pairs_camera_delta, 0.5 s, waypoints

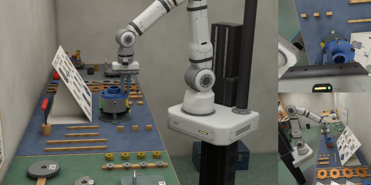R -58 -11 1662, -1 95 30, -99 3 -12, 12. Base. Camera 611, 1 -96 -29

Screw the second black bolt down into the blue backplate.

position x=+0 y=+0 z=+0 rotation rx=-0.7 ry=+66.3 rz=+20.8 grip=-12 | base forward=+0 left=+0 turn_left=+0.0
